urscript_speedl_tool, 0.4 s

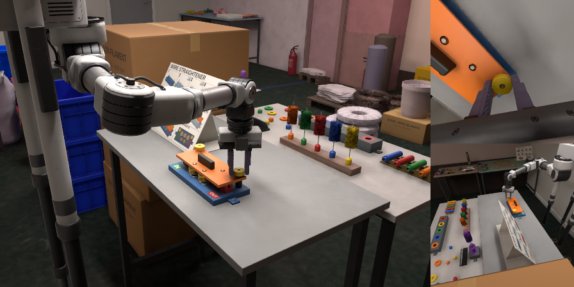R 65 480 980, 0 100 0, 100 0 9, 32. Base. Camera 550, 0 38 93, 100 0 0

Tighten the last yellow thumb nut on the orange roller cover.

speedl(in_tool([-0.002, 0.000, -0.002, 0.00, 0.00, 1.89]), a=5)
rq_move(255)
set_base([0.000, 0.000, 0.000])
